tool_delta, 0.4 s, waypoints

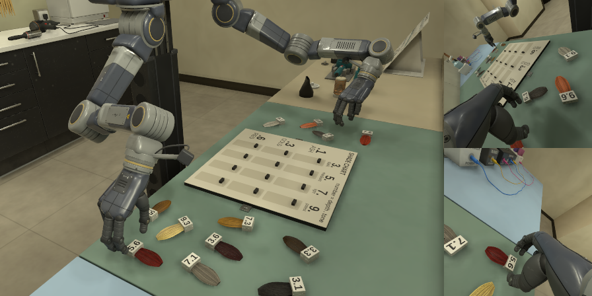R -189 485 519, 0 100 0, -52 0 -86, 46, tips 15 16 124, 24 77 125, 6 77 125, -10 40 66, -22 39 60. L 403 459 1033, 1 100 0, 80 0 60, 46, tips 15 -16 124, 23 -77 125, 6 -77 125, -10 -40 66, -22 -39 60. Base. Camera 524, -1 48 88, 100 2 0

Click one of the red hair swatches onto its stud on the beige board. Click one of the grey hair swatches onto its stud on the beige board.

R500500500500500500499t500500500i500500500m500500500r500500500l500500500 L517445521501500517501t500501500i500500500m500500500r500500501l500500500
